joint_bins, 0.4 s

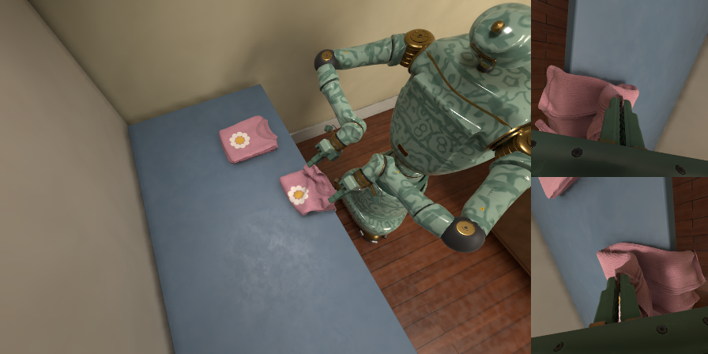R joints 91 28 -105 115 58 -97 39, 542 -87 94, 70 0 -71, -71 0 -70, 5. L joints 92 27 -106 115 58 -98 42, 539 82 93, 71 1 -71, 71 1 71, 3. Torso joints 271. Base. Camera 892 319 971, -16 -43 -89, -92 38 -2

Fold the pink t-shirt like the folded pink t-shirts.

143 128 141 112 158 141 99 16 145 127 142 110 163 140 95 0 128 128 128 128
